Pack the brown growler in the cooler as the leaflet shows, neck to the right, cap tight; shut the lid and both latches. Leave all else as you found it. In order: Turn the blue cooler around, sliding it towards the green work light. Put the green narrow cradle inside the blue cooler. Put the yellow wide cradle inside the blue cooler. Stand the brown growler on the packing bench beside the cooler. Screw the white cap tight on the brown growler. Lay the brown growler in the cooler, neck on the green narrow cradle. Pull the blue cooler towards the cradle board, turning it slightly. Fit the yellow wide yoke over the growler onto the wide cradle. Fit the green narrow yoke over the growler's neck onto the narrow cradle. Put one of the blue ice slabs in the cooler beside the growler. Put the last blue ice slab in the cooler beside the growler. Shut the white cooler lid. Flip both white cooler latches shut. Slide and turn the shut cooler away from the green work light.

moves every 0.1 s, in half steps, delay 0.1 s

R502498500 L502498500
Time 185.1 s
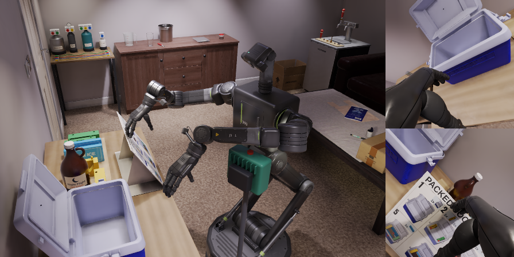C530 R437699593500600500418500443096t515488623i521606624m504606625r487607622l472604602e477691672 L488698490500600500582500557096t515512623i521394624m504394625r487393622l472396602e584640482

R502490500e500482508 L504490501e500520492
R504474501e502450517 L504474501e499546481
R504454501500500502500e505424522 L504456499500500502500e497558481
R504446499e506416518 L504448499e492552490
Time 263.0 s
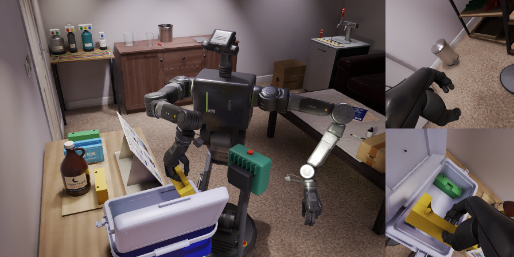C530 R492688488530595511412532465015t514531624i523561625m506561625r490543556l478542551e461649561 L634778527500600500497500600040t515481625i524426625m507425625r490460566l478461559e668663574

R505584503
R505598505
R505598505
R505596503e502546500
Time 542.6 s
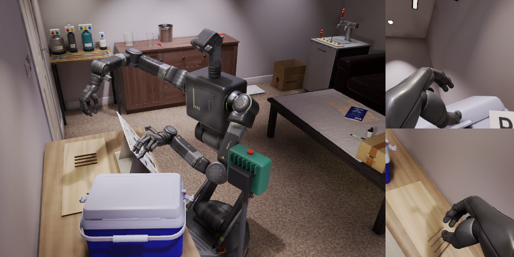C530 R373680613512599497426507434009t515534625i524559625m506558626r490540566l479539559e418641704 L441690538446543428505588548047t515485624i524423626m506423625r490460566l478461560e526720539

R428500599486518497500t501509497i499495499m500495498r500500498l500501499e524536553 L471446542522524479500t500496500i500506500m500505500
R427502601486520499500t500501500i500499500m501500500r499500500l500501500e523536547 L468450546525526475500t500496500i500506500m500505500
R430502598484520498500i500499500r500500501 L468452548525528475500t500496500i500506500m500505500
R437500585486516499500r500500501 L471456542520524478500t500496500i500506500m500505500e441456512
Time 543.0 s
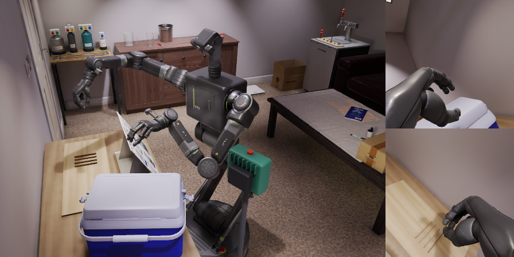C530 R356681636513598483416502445002t515539624i524556625m507556625r490540566l478539559e422648713 L434679549444564448530575559034t515480624i524431626m506430625r490460566l478461560e514714544

R452500566490512498500m500501500 L478466532516518484500t500496500i500506500m500505500e451452496
R475498535 L490480516509510490500t500496500i500506500m500505500e471466493
R493498511 Lt500496500i500506500m500505500e490488498
L502496499502502500500t500495500i500506500m500505500
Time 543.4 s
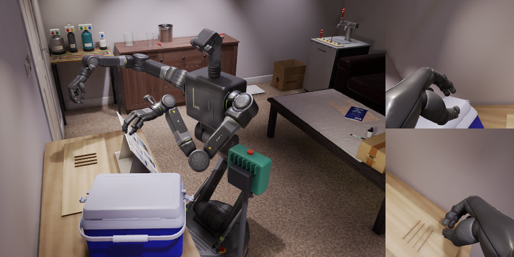C530 R349681645514596478414501450004t515537625i524556625m507557625r490540566l478539559e423650715 L431675554445572458542567561023t515475624i524438626m506436625r490460566l478461560e508708543

Lt500495500i500505500m500505500
Lt500495500m500505500
Lt500495500m500505500
Lt500495500
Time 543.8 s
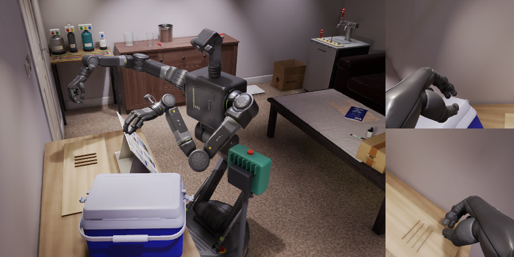C530 R349681644513597478414500450004t515537625i524556625m507557625r490540566l478539559e423650715 L431675553445572459542567561013t515470624i524443626m506441625r490460566l478461560e508708543

R507496498 Lt500495500
R507494498
Lt500496499i500503499m500502499r500500499l501500499
Lt499498500i500501500m501500500r499500500
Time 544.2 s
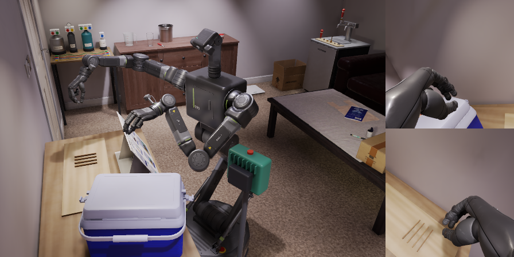C530 R349681644513597478414500450004t515537625i524556625m507557625r490540566l478539559e423650715 L430675554445572459542567561006t516465624i524443626m506444625r491460566l478461560e508708543

Lm500499500
Li500499500
B500500503
B500500511
B500500523
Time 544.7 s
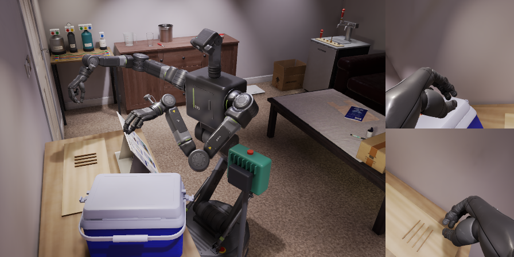C530 R349681643514597478414500449004t515537625i524556625m507557625r490540566l478539559e422650714 L431675553445572458541567562004t515463624i524444625m506443625r490460566l479461559e509708543

B500500535
B500500547
B500500557
B500500565
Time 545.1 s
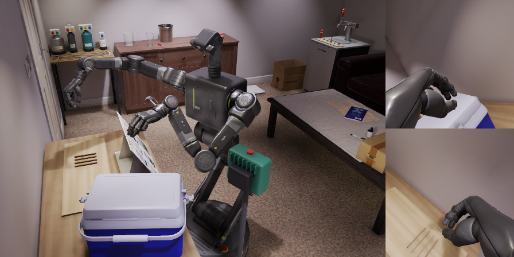C530 R348681624516597479420500440004t515537625i524556625m507557625r490540566l478539559e412650700 L440675543450572452534567566004t515463624i524444625m506443625r490460566l479461559e520708541

B501499571
B501499577
B500500580
B500500581
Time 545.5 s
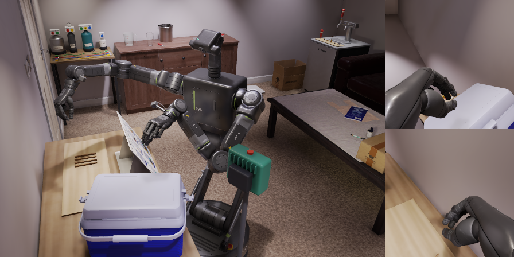C530 R354681581520597484437501423004t515537625i524556625m507557625r490540566l478539559e399650673 L462675524463572442518567572004t515463624i524444625m506443625r490460566l479461559e539708541

B500500580
B500500578
B500500572
B500499565
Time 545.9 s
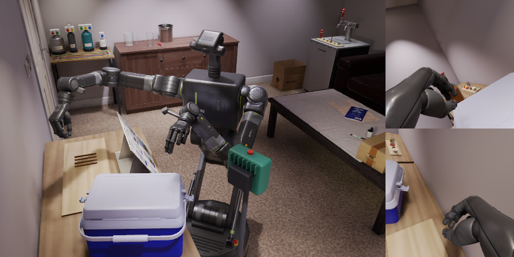C530 R367681547523597488453501412004t515537625i524556625m507557625r490540566l478539559e392650643 L484675513475572436503567574004t515463624i524444625m506443625r490460566l479461559e557708546

B500499557
B500500546
L503498503 B501500536
B501500524
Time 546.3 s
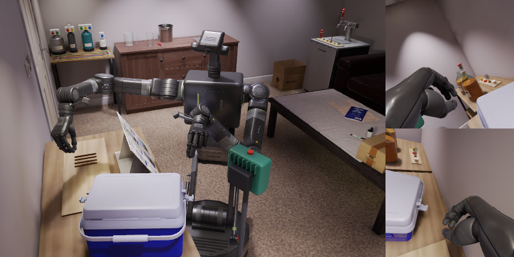C530 R382681521525597492469501405004t515537625i524556625m507557625r490540566l478539559e391650623 L503675507486572432491567574004t515463624i524444625m506443625r490460566l479461559e568708551

B500500512
hold
hold
hold
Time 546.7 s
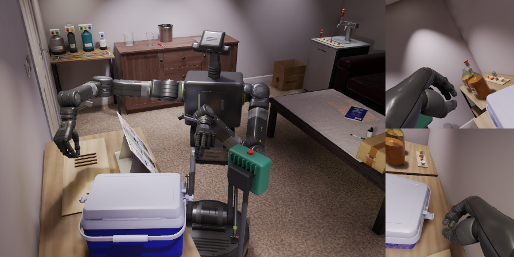C530 R384681518525597493471501404004t515537625i524556625m507557625r490540566l478539559e391650621 L506675506487572432489567573004t515463624i524444625m506443625r490460566l479461559e570708552

hold
hold
R498508483 L506514491513508499500
R492522465500498500500 L510530484525516498500
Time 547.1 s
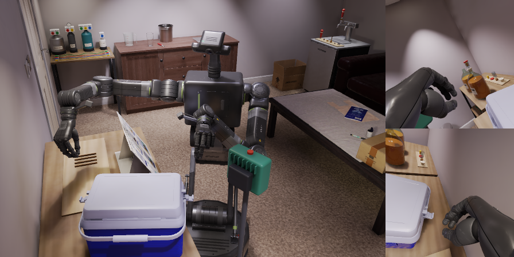C530 R384681518525597493470500404004t515537625i524556625m507557625r490540566l478539559e391650620 L506675507487573432489567574004t515463624i524444625m506443625r490460566l479461559e570708552

R488534448500496500500 L514546477537524499500
R486540439500494500500 L514554470544530499500e528510503
R485542435500494502500 L514558468548534498500e542494490
R485542435498494501500 L514558468548532498500e553478478
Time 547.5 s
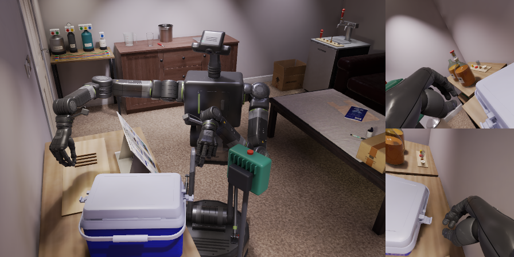C530 R381688507525597494474501404004t515537625i524556625m507557625r490540566l478539559e394647607 L507686502479588458505544589004t515463624i524444625m506443625r490460566l479461559e577710552

R487536443 L513548474541528500500e551472478
R490528456498498500500 L511538480533522500500e540474481
R495514478 L506520491520514501500e521484489
R500504494 Le507492496
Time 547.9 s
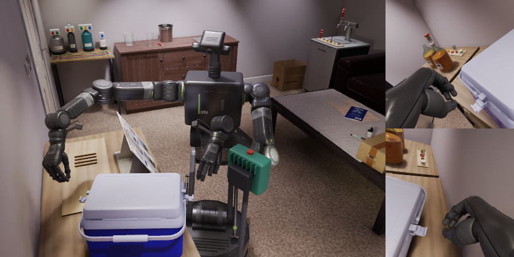C530 R379696496526596494476500403004t515537625i524556625m507557625r490540566l478540559e397649596 L509696498474596487522519596004t515463624i524444625m506443625r490460566l479461559e585705548

R501496502500500502500
hold
hold
R504514501 L506516501e515500500
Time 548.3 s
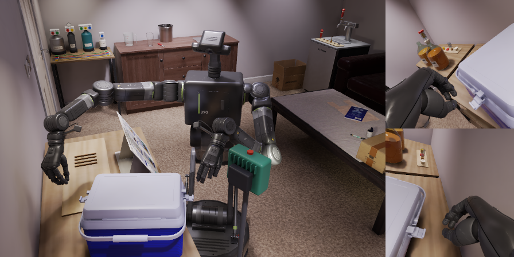C530 R378696496525597494476500403004t515537625i524556625m507557625r490540566l478540559e398648595 L509696498474596489523517596004t515463624i524444625m506443625r490460566l479461559e585705548

R501534502 L506536501e528502503
R501554502 L508554502e530514512
R503560503 L508560502
R503568503 L508568502
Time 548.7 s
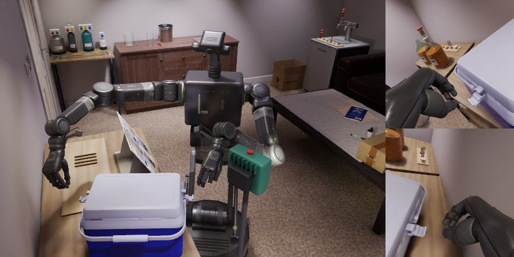C530 R378704496525597494476500403004t515537625i524556625m507557625r490540566l478540559e397652595 L510704498474596489523517596004t515463624i524444625m506443625r490460566l479461559e591707551

R501566502 L506566501
R501568502 L508568502
R503566503 L508568502
R512558503e504518493 L501560502
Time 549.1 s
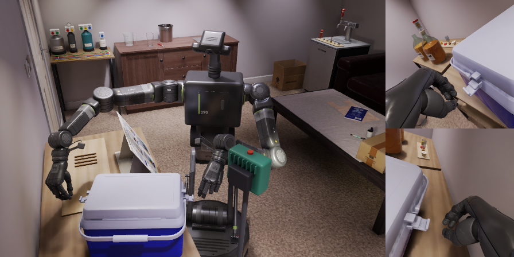C530 R378719496525597494476500403004t515537625i524556625m507557625r490540566l478540559e398658594 L511718498474596489523517596004t515463624i524444625m506443625r490460566l479461559e594714557

R520542503 L491546502
R533520502 L475524502
R542506504 L465508501
R545494503 L461494500
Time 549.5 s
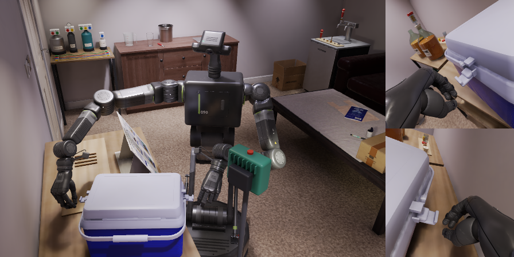C530 R383727496525597494476500403004t515537625i524556625m507557625r490540566l478540559e397659594 L508727498474596489523517596004t515463624i524444625m506443625r490460566l479461559e591717559

R540490504 L469488500
R526482502 L474480504i501496501
R512476501 L476468506i502493502
R497470503 L484462506i503491503e490482481
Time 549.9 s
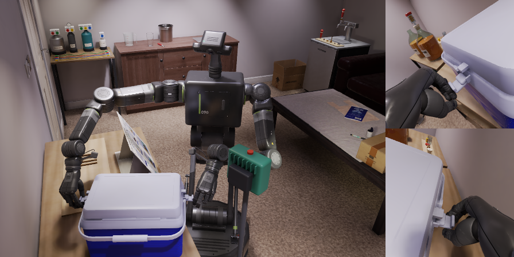C530 R390725496525597494476500403006t514537625i524559626m507557625r490540566l478540559e397656596 L504726497474596489522517596001t515463624i522450623m506443625r490460566l479461559e587716557

R497468503i499497499 L494462507i503490503
R498466501i499496499 L499464506i503490503
R500466500t502502499i499494498 L501468504i503491502
R502466500 L501468502
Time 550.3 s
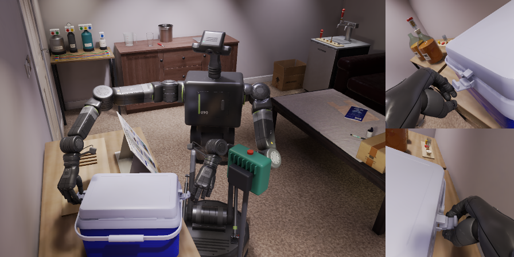C530 R388720496525597494476500403007t514536625i524560626m507557625r490540566l478540559e396655597 L503719498474596489523517596005t515463625i524443626m506443625r490460566l479461559e587713554

R506468501t501502499i500494498 L502470500
R512468503t500500501e500484502 L498470501e494490492
R516470502t500499500 L495474503i500501500e486486490
R520472501 L493480502i499502500
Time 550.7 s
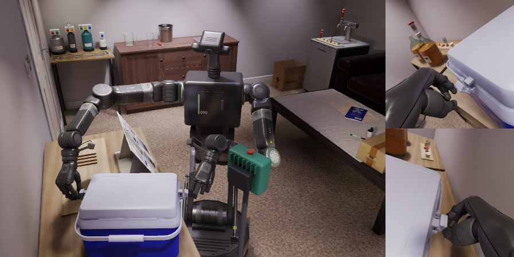C530 R387714496524597494476500403003t515538625i523555625m507557625r490540566l478540559e396652598 L501713498474596489523517596007t515463625i526439626m506443625r490460566l479461559e585710552

R525478500i500498500 L495486503i499503500
R529480499 L495490503i499503499
R532480498 L498490501i499503499
R529482499 L496490501i499502499
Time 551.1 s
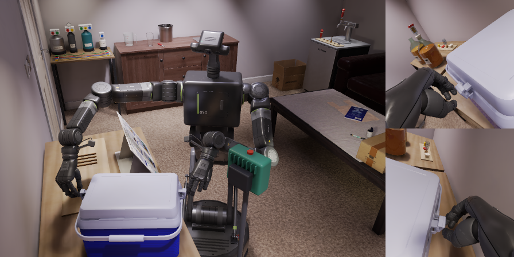C530 R389712497524597494475500403004t515537624i523556626m507557625r490540566l478540559e396651599 L500712498474596489523517596004t515463624i524444625m506443625r490460566l479461559e584709552

R527484499 L491490504
R527486500i501498499 L491490504
R527486499 L491490504
R527488499i502498499 Li502497501
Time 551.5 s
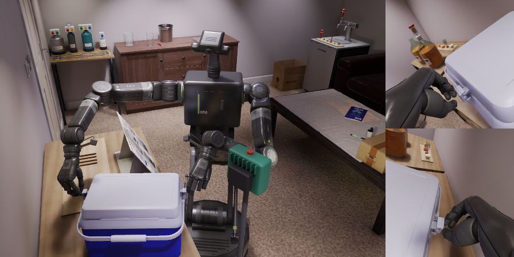C530 R390711497524597494475500403004t515537624i523556626m507557625r490540566l478540559e396650600 L499711497475596489523517596003t515463625i522447624m506443625r490460566l479461559e582708551

Rt500500501 Li502496502
Rt500502499i501497499m500499499 Li502495502
Rt500506498i500496499m499496499r500500497l501500498 Li503494502
Li503493502
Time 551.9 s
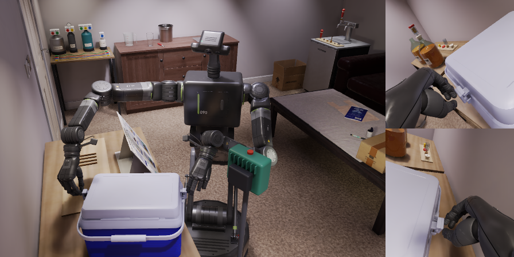C530 R390711497524597494475500403002t515539623i522557626m506555624r490540566l479539559e396650600 L499711497475596489523517596003t515463625i523447624m506443625r490460566l479461559e582708551

R519492497t500501500i501498499m499500500 L500492506t500505500i503486502m500495500
R509490498t500490502i502507500m501510501r500500501l500500501 L511490507t500511500i504479502m500489500
R494486499t500479502i502513500m501520501r500500502 L523488506t500516500i504473501m500485500
R477480500t500477501i501516500m501521501l500500502 L536488505t500516500i502470499m500485500
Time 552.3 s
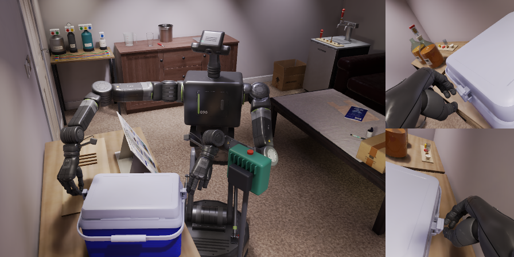C530 R390709496525597494476500403015t515533624i523562625m506563625r490540565l479539558e396650599 L501709498474596489523517596026t515472625i526429626m506433625r490460566l479461559e584708551

R466462512t500482500i501517500m500514500r500500501 L534470513492500500500i499485499m500490500
R468432529t500492500i500509500 L522436528480500499500i497500500e525476482
R473402543e490476539 L510408544469500499500i498508501e522456470
R478390548e492472539 L508396549467500498500i499508501e512452470
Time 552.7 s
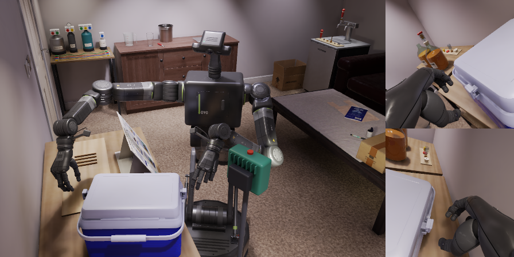C530 R383697500525597494476500403045t515516624i524577625m506577625r490540566l479539559e395648603 L506698502474594477523529593047t514483625i524419625m506424625r490460566l479461559e589705548

R483398545e494476532 L507404547469500500500e498460477
R487416536 L507422537475500500500i500502500e500454473
R490444522 L504448524484500500500e506454475
R498470510 L503472511492500500500
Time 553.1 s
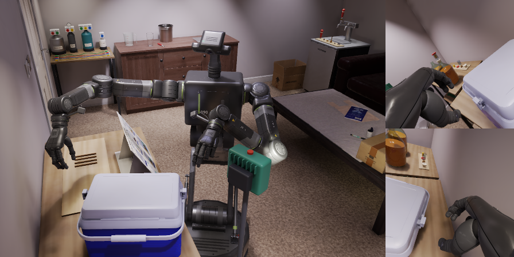C530 R379680508525597494476500403045t515516625i524577625m506577625r490540566l479539559e394645608 L506681510475588460523546586045t514483625i524423626m506423625r490460566l479461559e590695543

hold
R501498502
hold
R508498502500498500500t500504500i500497500m500497500
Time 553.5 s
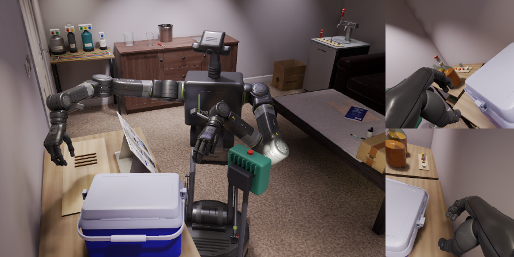C530 R379680508525597494476500403045t515516625i524577625m506577625r490540566l479539559e394644609 L506681510475588460523546586045t514483625i524423626m506423625r490460566l479461559e590694543

R535500499500486502500t500506500i500495500m500495500
R569502497497472503500t500506500i500495500
R605504493494458507500t500505500i500495500m500495500
R624506492494448509500t500505500i500495500m500495500e502498492
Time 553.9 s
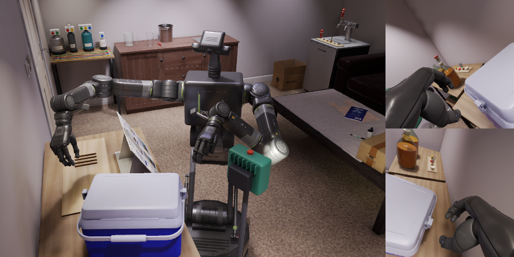C530 R394681507523597497498497400032t515523625i523571625m506571625r490540566l479539559e393645609 L506681510475588460523546586045t514483625i524423626m506423625r490460566l479461559e590695543

R634508490496444509500t500504500i500495500m500495500e507492481
R636508491496444507500t500505500i500495500m500495500e509494471
R638508491494444507500t500505500i500495500m500495500e511496464
R634506492494444507500t500505500i500495500m500495500e515494456
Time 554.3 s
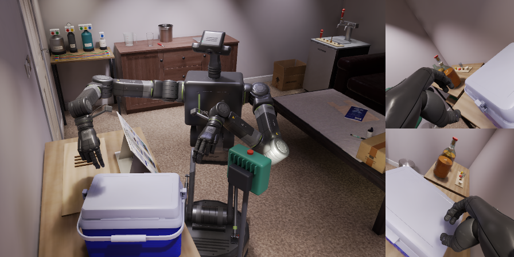C530 R422683505517599501538495407020t515529625i524564625m506565625r490540566l479539559e395644603 L506681510475588460523546586045t514483625i524423626m506423625r490460566l479461559e590694543

R634508492494444507500t500505500i500495500m500495500e521488450
R634508492494444507500t500505500i500495500m500495500
R636508493494444507500t500505500i500495500m500495500
R634508492494444507500t500501500i500499500m500499500
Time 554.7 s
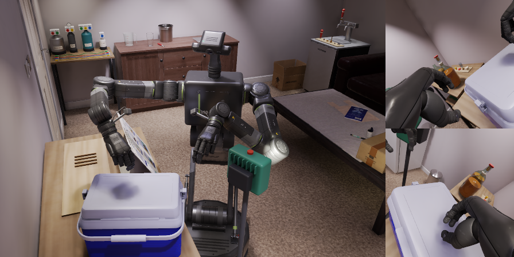C530 R448685503510599503571495430008t515535625i524558626m506558625r490540566l479539559e400642592 L506681510475588460523546586045t514483625i524423626m506423625r490460566l479461559e590694543

R632510492494446507500t500507498i500496499m500497499r500500499e545492427
R623512494494450507500t500503500i500498500m500498500r500500501e548492430
R600520496497464505500t500505498i500497499m500497499r500501500e540498446
R572530501497480503500t501509497i499495498m500495498r500500498l500500498e528506462
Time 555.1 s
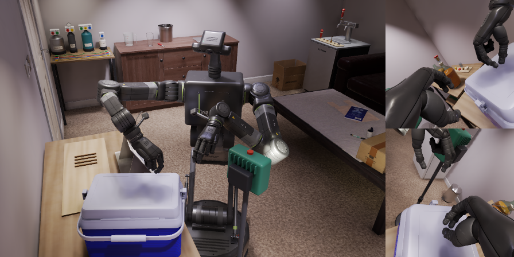C530 R469688502505600503588497453002t515539624i524556625m506556625r490540566l479540559e410641578 L507681510475588460523546586045t514483625i524423626m506423625r490460566l479461559e590694543

R549538502t500499500i500501500m500500501r499500500l500499500
R538538503i500502501m500501501r500500501
R530534503t499495502l500500501
R526528502
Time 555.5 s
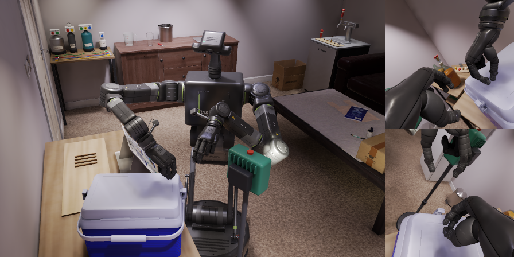C530 R477696502504600502590497456002t515538624i523556625m506556625r490540566l478539559e412643574 L506681510475588460523546586045t514483625i524423626m506423625r490460566l479461559e590694543

R518514502
R508504502
hold
hold
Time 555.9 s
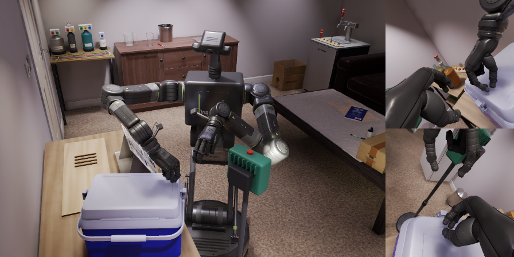C530 R479699502504600502590497456003t515537624i523556625m506556625r490540566l478539559e413644573 L506681510475588460523546586045t514483625i524423626m506423625r490460566l479461559e590694543

hold
hold
R501502502
R501508502
R501512504
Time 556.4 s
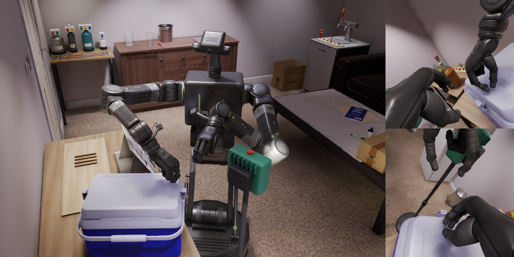C530 R479699502505600502590497456003t515537624i523556625m506556625r490540566l478539559e413644574 L506681510475588460523546586045t514483625i524423626m506423625r490460566l479461559e590694543

R501512504
R501512504
R501512502
R501518502
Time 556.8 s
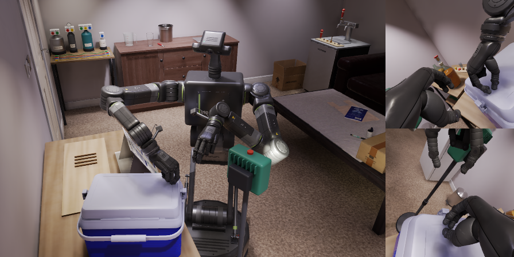C530 R479701502505600502590496456003t515538624i523556625m506556625r490540566l478539559e412645574 L506681510475588460523546586045t514483625i524423626m506423625r490460566l479461559e590694543

R502524500502500500500
R502528492502504500500
R505532481502510500500t500498500
R509534465502518500500t498499500
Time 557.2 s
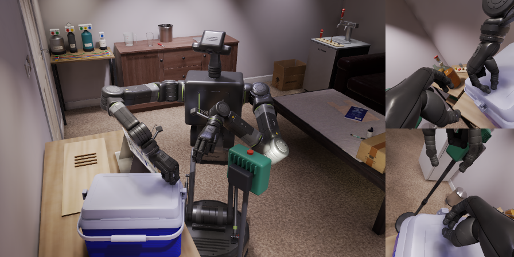C530 R479701500505600502587496451005t519536624i523556625m506556625r490540566l478539559e413646573 L506681511475588460523546586045t514483625i524423626m506423625r490460566l479461559e590694543

R511536455502522500500
R509538449500524500500t494500500
R505540448500524500500t495505499i500498499m500498499r500500499
R501542447502526499500t496509497i499496498m500496498r500500497l501500497
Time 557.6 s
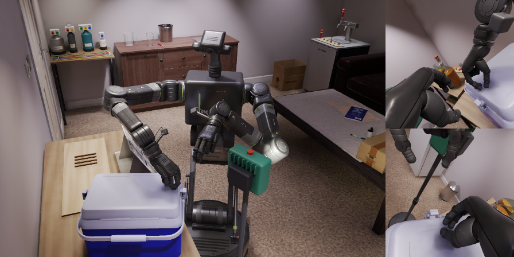C530 R481701491506600501578496437002t521538623i523555625m506554624r490540566l478539559e418645568 L507681511475588460523546586045t514483625i524423626m506423625r490460566l479461559e590695543

R499542446502526499500t496511497i499495498
R497540448500528500500m500497499r500500497
R494540449500528500500t496508498i500497500r500500497l501500498
R490542450502528500500r500500497l501501498
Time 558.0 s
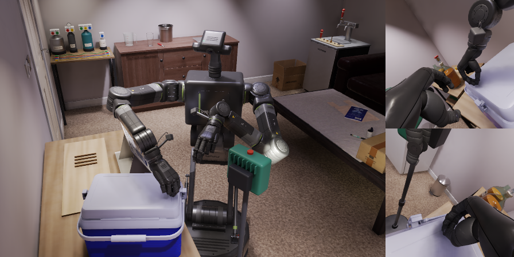C530 R481702482508600500566495425000t520543622i523553623m506550622r490540562l479539556e422644565 L507681511475588460523546586045t514483625i524423626m506423625r490460566l479461559e590695543

R486544449501528502500t496506498r500500497l500500498
R484546455501526502500t496505499i499498500r500500497l500500498
R484546463503522503500t496503499i499500500m500502501l500500498
R487546478503514503500t496502500r500501497l500501498
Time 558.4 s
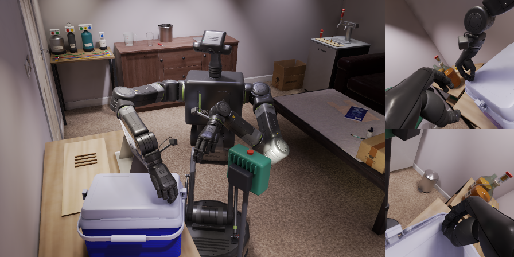C530 R480702474509600498552494415000t520542622i523552624m506550623r490540559l479540553e427644562 L507681511474588459523546586045t514483625i524423626m506423625r490460566l479461559e590694543

Rt496501500i500501500m500503501
R491546494l500501499
Rr499502500
Rt496501500i500499500m500501501r499502500
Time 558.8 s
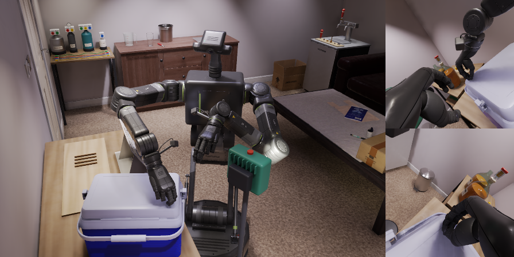C530 R480702473509600498550493414000t520543622i523553624m506552623r490542557l479541552e427643561 L507681511475588460523546586045t514483625i524423626m506423625r490460566l479461559e590695543

R494538500t496503500m500500501r499501499 L497502503500504500500
R494526500i500498500r500501499l500501499 L490506522500510500500
R498510501503500505500 L484512541500518500500
R506496501502498509500 L479514559500524500500
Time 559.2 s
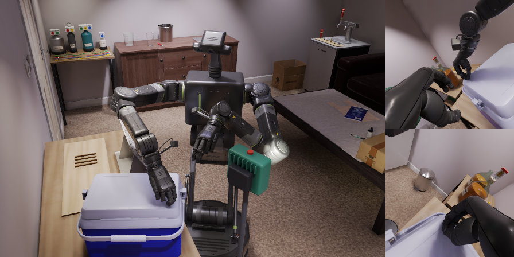C530 R479702473508600498550495414000t519543623i523553624m506551623r490543556l478542551e427643561 L505682515472588461529546584045t514483625i524423626m506423625r490460566l479461559e590696543

R526488502497496514500t497500500i500499500m500502501e524466494 L476516570500528500500
R552490507492496523500t498499500i499500500r500499501l501499501 L477514577500530500500
R571494512489494528500t498494502i500502501m500505502r500498507l501498506 L481514578500530500500
R579502515488492530500 L481514578500530500500
